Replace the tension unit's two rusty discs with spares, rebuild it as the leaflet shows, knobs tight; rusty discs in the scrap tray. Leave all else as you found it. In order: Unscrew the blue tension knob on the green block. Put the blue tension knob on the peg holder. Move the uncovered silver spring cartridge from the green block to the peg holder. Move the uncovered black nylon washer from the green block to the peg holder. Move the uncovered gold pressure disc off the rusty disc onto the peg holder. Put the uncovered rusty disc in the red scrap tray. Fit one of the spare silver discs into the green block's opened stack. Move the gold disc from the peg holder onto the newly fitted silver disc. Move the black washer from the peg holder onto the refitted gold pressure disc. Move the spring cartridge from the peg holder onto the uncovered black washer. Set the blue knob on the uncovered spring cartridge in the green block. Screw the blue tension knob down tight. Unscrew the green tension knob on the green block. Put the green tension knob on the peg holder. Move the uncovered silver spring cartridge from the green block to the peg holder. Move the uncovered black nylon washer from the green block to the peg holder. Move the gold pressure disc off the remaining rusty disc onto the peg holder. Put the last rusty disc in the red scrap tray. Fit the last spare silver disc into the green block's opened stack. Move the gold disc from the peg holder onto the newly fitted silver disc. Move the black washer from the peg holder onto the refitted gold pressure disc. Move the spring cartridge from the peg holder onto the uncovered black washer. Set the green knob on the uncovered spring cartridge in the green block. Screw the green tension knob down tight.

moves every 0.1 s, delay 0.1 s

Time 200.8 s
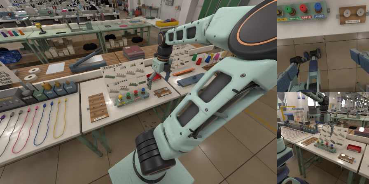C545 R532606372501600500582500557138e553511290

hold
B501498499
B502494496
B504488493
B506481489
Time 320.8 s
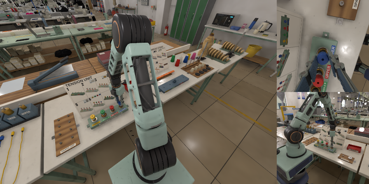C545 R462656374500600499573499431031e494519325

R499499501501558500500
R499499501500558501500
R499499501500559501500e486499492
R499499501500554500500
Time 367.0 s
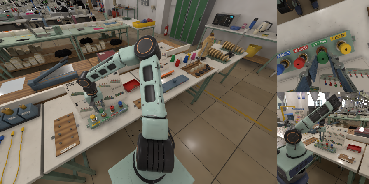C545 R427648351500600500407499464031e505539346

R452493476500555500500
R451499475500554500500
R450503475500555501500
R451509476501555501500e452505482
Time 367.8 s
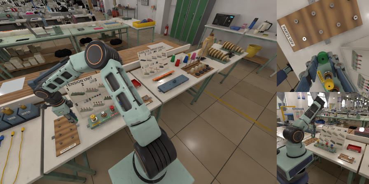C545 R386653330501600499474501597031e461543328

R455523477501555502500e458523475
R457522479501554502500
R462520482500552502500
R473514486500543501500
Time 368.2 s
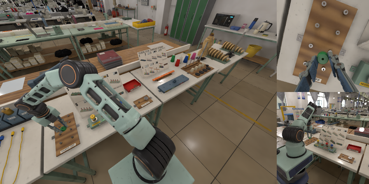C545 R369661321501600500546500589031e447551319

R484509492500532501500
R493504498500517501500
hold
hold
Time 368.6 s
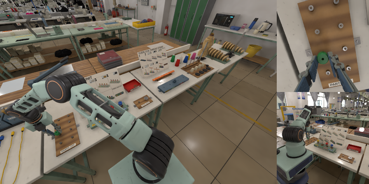C545 R360666316500600500582500557031e439556312

R501500500
hold
R500501501
R500503502
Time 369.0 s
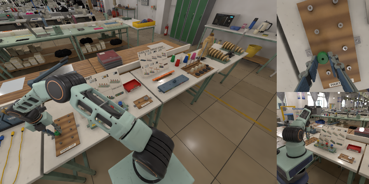C545 R361666316500600500583500556031e439556312

R501506502500501500500
R501508501
R500509500
R500508500
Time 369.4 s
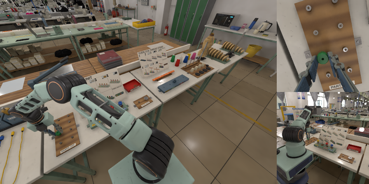C545 R361669317500600500583500556031e439558313

R500504500
hold
hold
R500501500500500500510
hold
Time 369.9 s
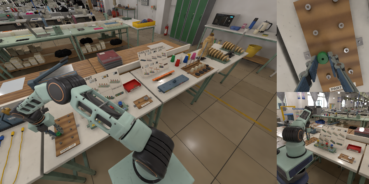C545 R361670317500600500583500556031e438559313

hold
hold
R500494500
R501484500
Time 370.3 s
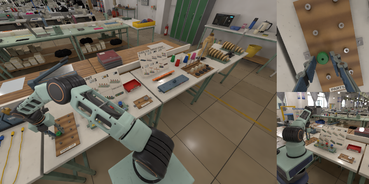C545 R361670317500600500583500556041e439558313

R509477504
R521475511
R532476517e528469515
R541479520
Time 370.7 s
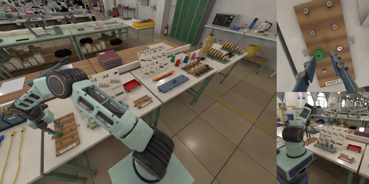C545 R367660320500600500583500556041e447547316

R547481524500500499487
R547483524
R548485524
R549486524
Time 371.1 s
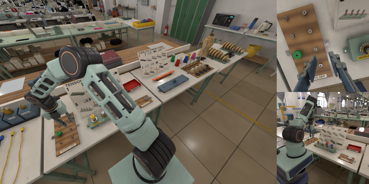C545 R387652330499600501583500556028e463532321

R549488525e538479508
R548491524
R549494525
R550497525
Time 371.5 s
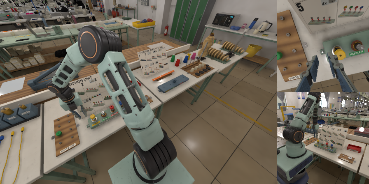C545 R406647340499600500583500556028e475525323

R547504523
R542511520
R531518516
R520525511
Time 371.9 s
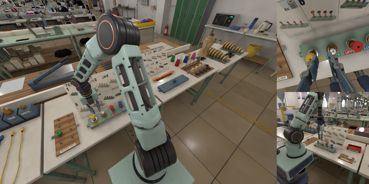C545 R428650351500600500583500556028e489521325

R510526505e497512514
R503521501
R500513500
R500505500
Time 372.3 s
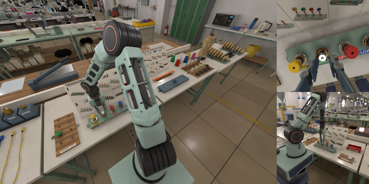C545 R432660353500600500583500556028e487525330

hold
hold
hold
R499500501
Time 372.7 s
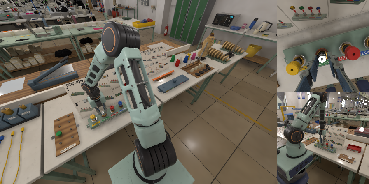C545 R432661353500600500583500556028e487525330

R498500501500500500487
hold
hold
hold
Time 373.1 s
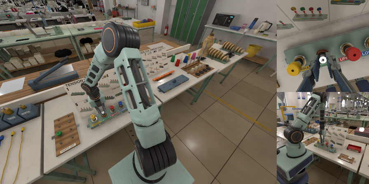C545 R432660353500600500583500556018e487526330

R500498500
R500489500
R500479500
R500472500
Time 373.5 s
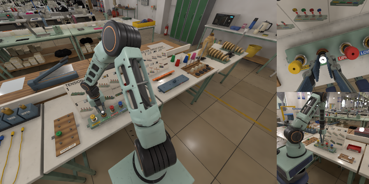C545 R431656353500600500583500556018e488523328

R499471499
R490476491
R479483482
R467491474
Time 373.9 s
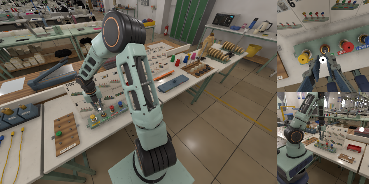C545 R427645349500600500583500556018e489519322

R460497468
R457503465e473509497
R456507465
R457512465
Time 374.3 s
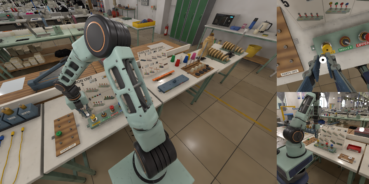C545 R411645336501600500583499556018e481521320

R459515466
R459518466
R459521467500499501500
R460522467
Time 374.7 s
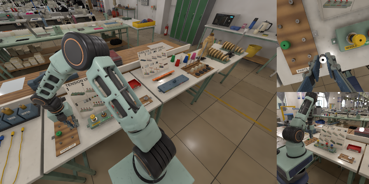C545 R393652321501600500583499556018e465528317

R461522468500500502500
R463521470e470526490
R465520472
R475515480
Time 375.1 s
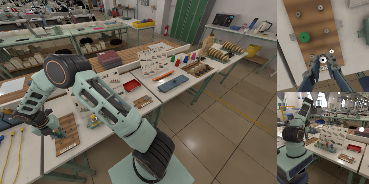C545 R375663306501600500583499556018e446543311

R485508488
R494503495
hold
hold
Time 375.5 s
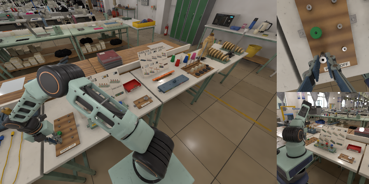C545 R371666303500600500583500556018e443546309

hold
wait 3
R499500501
hold
hold
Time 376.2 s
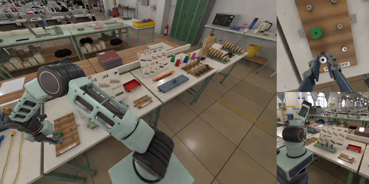C545 R370665303500600500583500556018e443546309

hold
R500501500
R500502499
R500506499
R500509500
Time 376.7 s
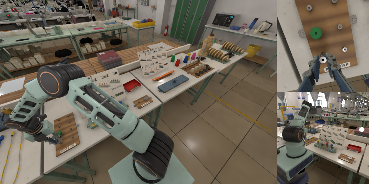C545 R370666303500600500583500556018e443546309

R500510500
R500508500
R500504500
hold
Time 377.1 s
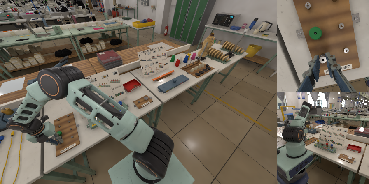C545 R370670303500600500583500556018e442548309

hold
R500500500500500499510
hold
hold
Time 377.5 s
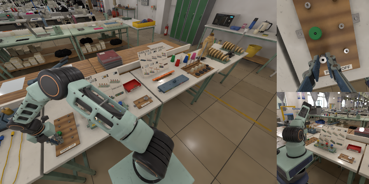C545 R370670303501600500583499556026e442548309

hold
R500494500
R501483500
R508475506
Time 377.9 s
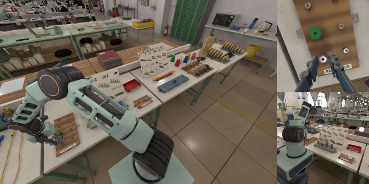C545 R371667303500600500583500556028e443546309

R519473515
R529475525
R536478531e534474517
R540482533499500500505
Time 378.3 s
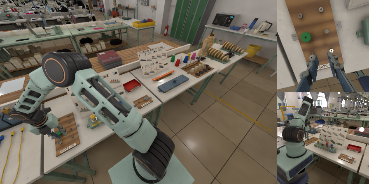C545 R382655313500600500583500556028e455535314

R542485534
R542486534500500499500
R542488534
R542489535
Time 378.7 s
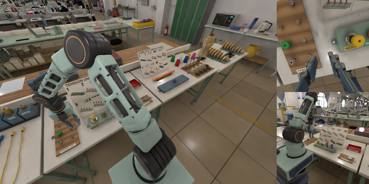C545 R400649328499600500583501556033e470525318

R543491536e533488510
R544493536e533490510
R543497535e529492508
R541505533e524497509
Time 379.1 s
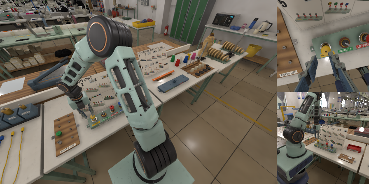C545 R420646343499600500583501556033e485520322

R535515529
R527526522
R514535513
R506534506
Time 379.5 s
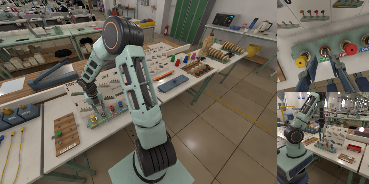C545 R431657353500600499583501556033e488524329

R502525501
R500513500
hold
hold
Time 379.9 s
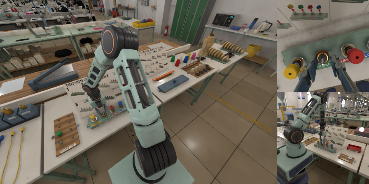C545 R432664353500600499583500556033e485528331

hold
hold
R500500499
R500500499500500500488
hold
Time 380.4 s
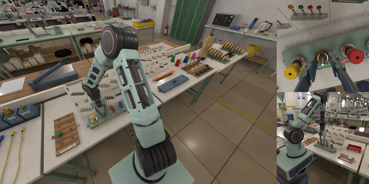C545 R432664353500600500583500556033e485527331

R500500500
hold
R500500500
R500490500
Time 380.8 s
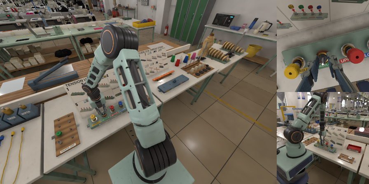C545 R431663353500600500583500556024e485527331

R500478500
R501470500
R499468499
R489472494e505490490
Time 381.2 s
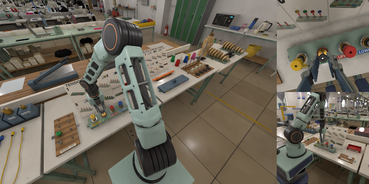C545 R431652353500600500583500556024e490521326

R477480489e495497494
R466488485e483503496
R457494481e475508498
R451501478e469513500
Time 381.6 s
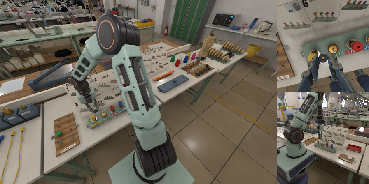C545 R417645346500600500583500556024e484522324

R450507477e466517500
R451515477
R454521479
R454526479
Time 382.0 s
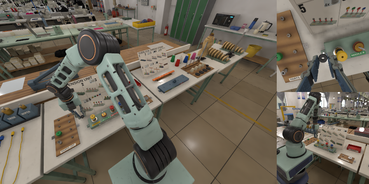C545 R396651337501600499583499556024e467531323

R457529481
R461529482
R467527485
R476520489
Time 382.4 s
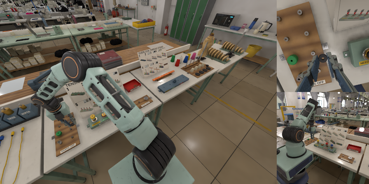C545 R379664328501600499583499556024e452545321

R485513494
R494505498
R498501500
hold
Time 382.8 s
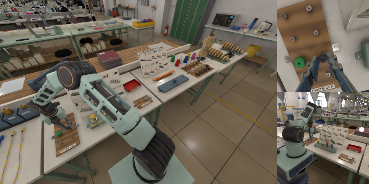C545 R375667327501600500583500556024e448549320

hold
R500501500
R499502501
R499506501
R500509500
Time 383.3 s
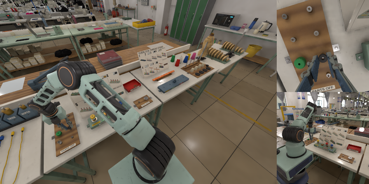C545 R375668327500600500583500556024e448549320

R500510500
R500508500
R500504500
hold
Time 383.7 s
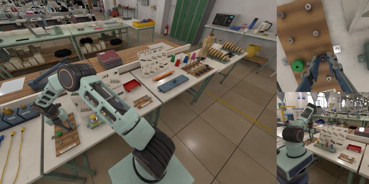C545 R375671327500600500583500556024e447551320

hold
R500501500500500500510
hold
hold
hold
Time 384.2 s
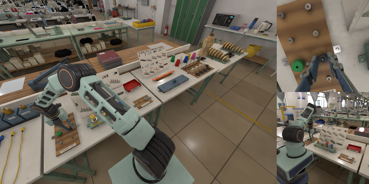C545 R375672327500600500583500556034e447551320

R502494501e504497503
R504484502e509490503
R512474505e515480503
R523469510
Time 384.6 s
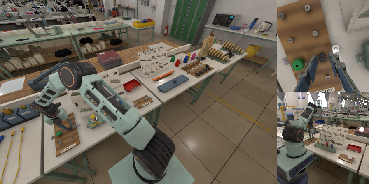C545 R376667327500600500583500556034e451546321

R533468516
R539468518
R543471519499500499507
R545475521
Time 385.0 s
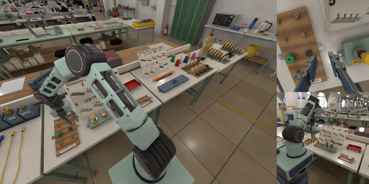C545 R389655333499600500583500556034e462535322

R547481522500500499500
R550487523e538480503
R550495522
R548502522
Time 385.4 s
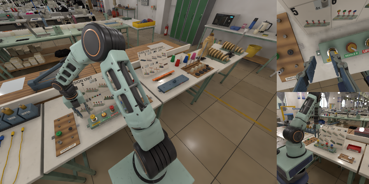C545 R409646343500600501583500556041e478524323

R541511519
R534521516
R523529511
R513535506
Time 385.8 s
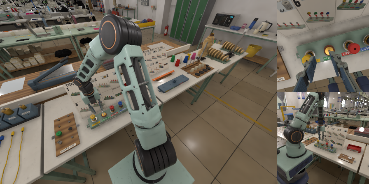C545 R429652352500600500583500556041e488523327

R506533503
R502525501
R500513500
R499504500
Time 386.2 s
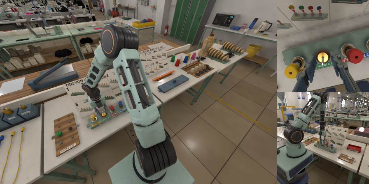C545 R432664353500600499583500556041e485528331

R500501500
hold
hold
R500500499500500500490
R500500500500500500490
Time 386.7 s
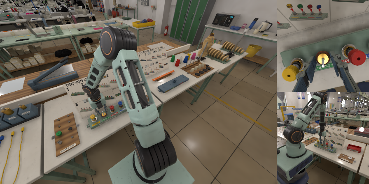C545 R431665353500600500583500556041e484528331

R500500500500500500487
hold
hold
hold
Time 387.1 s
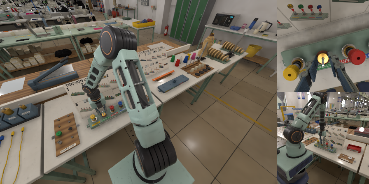C545 R431665353500600500583500556031e484528331

R501496500e505499501
R501485500
R500472500
R500464500
